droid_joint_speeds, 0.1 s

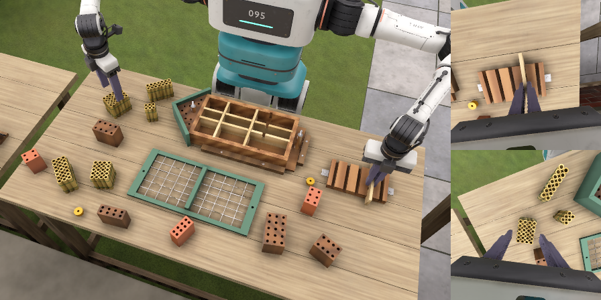R joints 105 91 -103 119 -89 92 -124, 338 -427 104, 0 0 -100, 47 88 0, 74. L joints 109 86 -121 109 87 -79 23, 368 452 38, 0 0 -100, 1 100 0, 7. Torso joints 390. Base. Camera 1034 201 1029, -53 -17 -83, -32 95 1

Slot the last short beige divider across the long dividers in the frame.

[0.00, 0.01, 0.00, 0.00, 0.00, 0.00, 0.00, 0.42, 0.08, 0.04, 0.10, 0.04, 0.05, -0.18, -0.01, 1.00, 0.001, 0.000, 0.000, 0.00]
